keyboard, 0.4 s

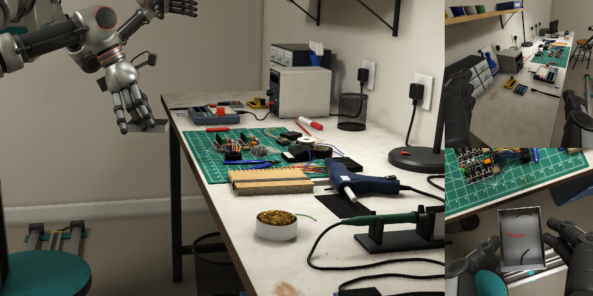R -177 274 1226, 45 89 -3, -8 0 -100, 59, tips 0 -36 145, 23 48 147, 0 41 147, -23 103 129. L -165 53 2060, 63 27 -73, -77 17 -61, 126, tips 0 76 145, 23 -74 147, 0 -74 147, -23 -74 147. Base. Camera 1163, 0 27 96, 100 -1 0

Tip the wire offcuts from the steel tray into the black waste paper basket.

R> x15 B 0 112 0.1
